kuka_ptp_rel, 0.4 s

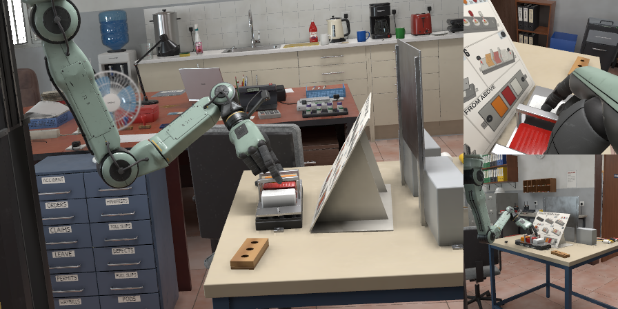R joints -21 10 111 -47 -104 105, 603 28 102, 51 -1 -86, -3 -100 0, 55, tips 19 6 149, 20 106 150, 8 54 76, -13 52 68. Torso joints 673. Base. Camera 656 -1916 557, -8 98 -20, 99 7 -9

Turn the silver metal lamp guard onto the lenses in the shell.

PTP_REL {A1 -0.09, A2 -0.34, A3 -0.70, A4 0.14, A5 0.64, A6 0.82}
GRIP(33.2)
SET_thumb({thumb_x -1.1, thumb_y -23.4, thumb_z 3.0})
SET_index({index_x -1.9, index_y 21.0, index_z 2.1})
